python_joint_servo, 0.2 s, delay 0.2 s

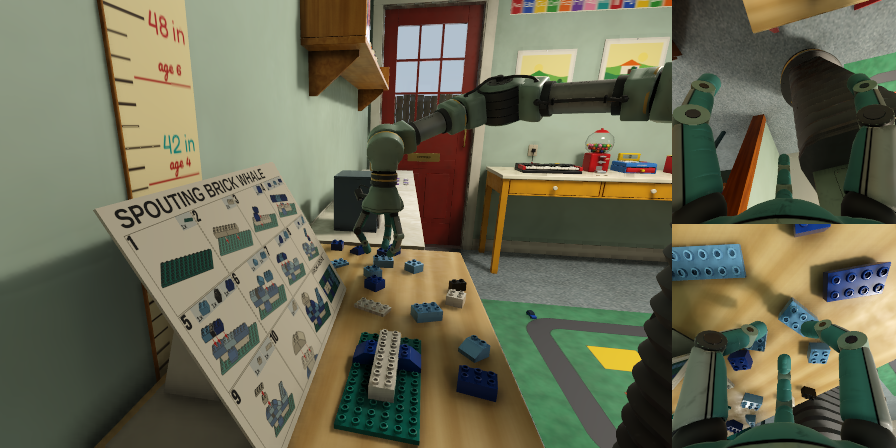R joints 94 51 -118 68 -101 80 -13, 559 -447 54, 1 0 -100, -100 -7 -1, 45, tips 0 -31 147, 26 15 147, -26 16 146. L joints 106 31 -71 124 -110 131 -33, 345 111 325, 0 0 -100, 10 -100 0, 142, tips 0 82 147, 71 -41 147, -71 -41 147. Torso joints 320. Base. Camera 676 350 334, -1 -96 -27, -100 1 0
right.servo_j([1.645, 0.883, -2.055, 1.184, -1.757, 1.405, -0.220])
right.gripper.move(0.045)
right.move_thumb(0.000, -0.031, 0.147)
right.move_index(0.026, 0.015, 0.147)
right.move_middle(-0.026, 0.016, 0.146)
left.servo_j([1.848, 0.541, -1.240, 2.163, -1.927, 2.279, -0.580])
left.gripper.move(0.142)
left.move_thumb(0.000, 0.082, 0.147)
left.move_index(0.071, -0.041, 0.147)
left.move_middle(-0.071, -0.041, 0.147)
torso.move(0.320)
base.move(0.000, 0.000, 0.000)

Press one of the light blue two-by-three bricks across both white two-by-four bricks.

right.servo_j([1.632, 0.905, -2.051, 1.135, -1.746, 1.414, -0.170])
right.move_index(0.027, 0.016, 0.147)
left.servo_j([1.848, 0.542, -1.241, 2.163, -1.927, 2.279, -0.581])
